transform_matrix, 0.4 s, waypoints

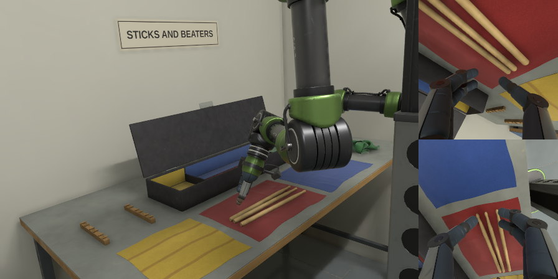R 332 -195 911, 0 0 -100, -98 20 0, 35, tips 0 -27 145, 12 25 146, -12 25 146. L 368 110 876, 46 -2 -89, -46 85 -26, 36, tips 0 27 145, 12 -26 147, -12 -26 147. Base. Camera -289 822 1295, 72 -65 -24, -68 -73 -8
right matrix: -0.196 -0.981 0.001 0.332 -0.981 0.196 -0.001 -0.195 0.001 -0.001 -1.000 0.911; gripper: 0.035; thumb: 0.000 -0.027 0.145; index: 0.012 0.025 0.146; middle: -0.012 0.025 0.146
left matrix: -0.756 -0.460 0.465 0.368 -0.529 0.848 -0.021 0.110 -0.385 -0.262 -0.885 0.876; gripper: 0.036; thumb: 0.000 0.027 0.145; index: 0.012 -0.026 0.147; middle: -0.012 -0.026 0.147
base: 0.000 0.000 0.000

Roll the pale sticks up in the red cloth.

right matrix: -0.148 -0.989 0.000 0.316 -0.989 0.148 0.003 -0.177 -0.003 0.001 -1.000 0.892; gripper: 0.036; index: 0.012 0.026 0.147; middle: -0.012 0.026 0.147
left matrix: -0.935 -0.031 0.353 0.359 -0.058 0.996 -0.065 0.137 -0.350 -0.081 -0.933 0.878; middle: -0.012 -0.025 0.147
